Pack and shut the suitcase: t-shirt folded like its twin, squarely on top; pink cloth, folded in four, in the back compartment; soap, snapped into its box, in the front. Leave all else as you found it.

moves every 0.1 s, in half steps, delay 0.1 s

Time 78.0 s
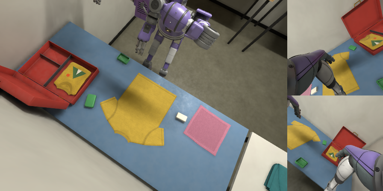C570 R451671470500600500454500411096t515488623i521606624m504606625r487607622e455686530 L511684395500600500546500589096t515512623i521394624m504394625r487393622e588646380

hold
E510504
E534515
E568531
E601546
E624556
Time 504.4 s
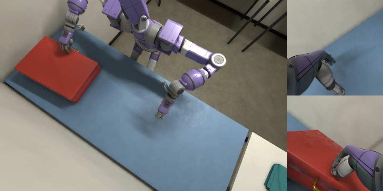C570 R379743419487596476456473415003t515538624i521556625m504556626r487556621e424677515 L546743310500600501548499588084t515503624i521403626m504404625r487403622e622688370

hold
R500506500
R500512500
R500518500
R500520500t500498501
R498522500t500495502
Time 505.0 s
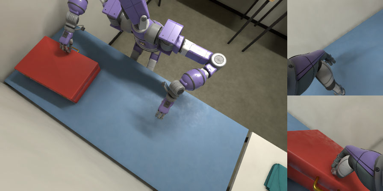C570 R380744419487596475456472415000t515542623i521556625m504556626r487556621e424678515 L547743310500600501548499588084t515503624i521403626m504404625r487403622e622688370

R498522500t500492503
R498522500t500489504
R498524500t500486505
R498524502t500484505
R498526502t500482505
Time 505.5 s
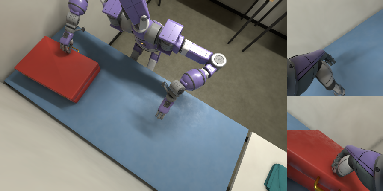C570 R380745419487596475456471415000t515547621i521557626m504555625r487556621e424679515 L547743310500600501548499588084t515503624i521403626m504404625r487403622e622688370

Rt500479505m500501500
Rt500477506
Rt500475506
Rt500481505
Rt500492503i500495499m500499500
Rt501498501i499493498m500498499
R497524504t501503500i499491497m500496499
R497508504t501503499
R495488503t501501500
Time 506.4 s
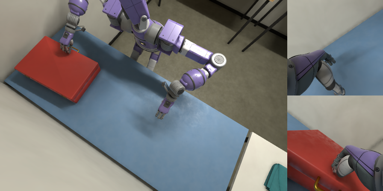C570 R380745419486596474456471415000t515548621i521557626m504556625r487556621e424679515 L547743310500600501548499588084t515503624i521403626m504404625r487403622e622688370

R497468504t501499500i500493497m500497499
R500450502t500491503i500501500m500502501
R502448509498500500500t500492503e522460504
R500458510e522468504
R499478508e514482503
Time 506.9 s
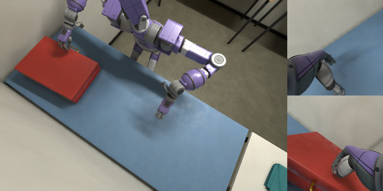C570 R380737420487596475456472415000t515540623i521555625m504555625r487556621e426671515 L547743310500600501548499588084t515503624i521403626m504404625r487403622e622688370

R500494502e504496503
hold
hold
R500500500t500499500i500501500m500501500r500501500 L500500500
Rt500493500i500507500m500507500r500507500
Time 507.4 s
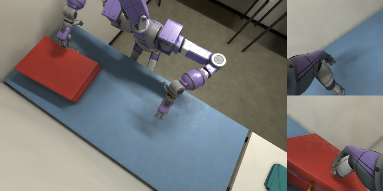C570 R379734421487596475456472415003t515538624i521556625m504556625r487556621e428669516 L546743310500600501548499588084t515503624i521403626m504404625r487403622e622688370

Rt500488500i500512500m500512500r500512500
Rt500484500i500516500m500514500r501511500
Rt500482500i500518500m500515500r501512500
Rt500481500i500518500m500517500r500515501
Rt500482500i500517500m500518500r500520500
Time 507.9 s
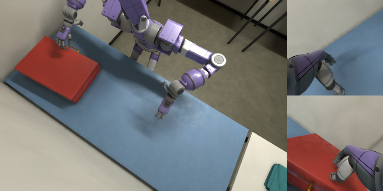C570 R379734421488596475456472415035t515522624i521573625m504571625r488570621e428669516 L546743310500600501548499588084t515503624i521403626m504404625r487403622e622688370

Rm500513500r500515500
Rr500509499
hold
hold
hold
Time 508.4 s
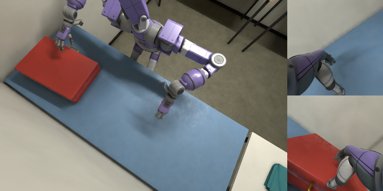C570 R379734421487596475456472415070t515504624i521589625m504589625r488590621e428669516 L546743310500600501548499588084t515503624i521403626m504404625r487403622e622688370

R499484506498500502500
R498466512495500503500
R497450518493500503500
R494442519493500503500
R494436519493500505500
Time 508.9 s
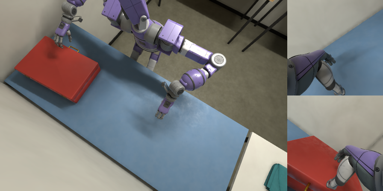C570 R379726423486595472456468416070t515504624i521589625m504589625r488590621e432668518 L546743310500600501548499588084t515503624i521403626m504404625r487403622e622688370

R494438519493500505500
R494438519491500504500
R494438519491500504500
R495444517493500503500
R497458516495500503500
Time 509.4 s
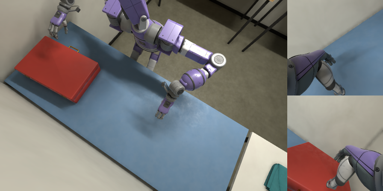C570 R377710428482592465457461418070t515504624i521589625m504589625r488590621e440674523 L546743310500600501548499588084t515503624i521403626m504404625r487403622e622688370

R499476508
hold
hold
hold
hold
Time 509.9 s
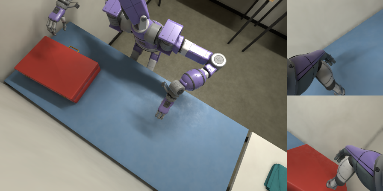C570 R377706429481591464458459419070t515504624i521589625m504589625r488590621e442676524 L546743310500600501548499588084t515503624i521403626m504404625r487403622e622688370

hold
hold
hold
hold
hold
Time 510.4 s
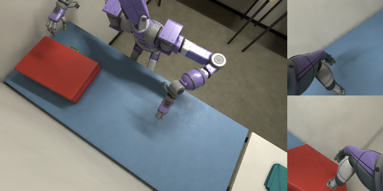C570 R377706429481591464458459419070t515504624i521589625m504589625r488590621e442676524 L546743310500600501548499588084t515503624i521403626m504404625r487403622e622688370

done
